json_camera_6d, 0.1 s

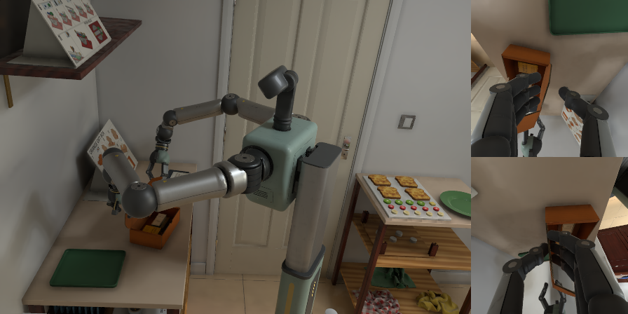R -367 113 1878, -17 98 -7, 98 16 -13, 0, tips 0 -8 145, 23 6 146, 0 7 147, -23 8 146. L -432 205 1597, -5 63 77, -99 -11 3, 29, tips 0 24 145, 23 -22 146, 0 -23 147, -23 -23 146. Base. Camera 1972, 8 -89 -44
{"right": {"position": [-0.367, 0.113, 1.878], "rotation": [0.119, 0.090, 0.989, 0.979, 0.157, -0.132], "gripper": 0.000, "thumb": [0.000, -0.008, 0.145], "index": [0.023, 0.006, 0.146], "middle": [0.000, 0.007, 0.147], "ring": [-0.023, 0.008, 0.146]}, "left": {"position": [-0.432, 0.205, 1.597], "rotation": [-0.101, 0.766, -0.635, -0.994, -0.108, 0.028], "gripper": 0.029, "thumb": [0.000, 0.024, 0.145], "index": [0.023, -0.022, 0.146], "middle": [0.000, -0.023, 0.147], "ring": [-0.023, -0.023, 0.146]}, "base": [0.000, 0.000, 0.000]}

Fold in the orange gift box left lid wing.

{"right": {"position": [-0.367, 0.113, 1.878], "rotation": [0.118, 0.091, 0.989, 0.979, 0.157, -0.132], "gripper": 0.001, "thumb": [0.000, 0.012, 0.134], "index": [0.023, -0.008, 0.139], "middle": [0.000, -0.007, 0.141], "ring": [-0.023, -0.004, 0.141]}, "left": {"position": [-0.432, 0.223, 1.619], "rotation": [-0.100, 0.765, -0.636, -0.994, -0.106, 0.029], "gripper": 0.025, "thumb": [0.000, 0.023, 0.145], "index": [0.023, -0.021, 0.146], "middle": [0.000, -0.022, 0.147], "ring": [-0.023, -0.022, 0.146]}, "base": [0.000, 0.000, 0.000]}
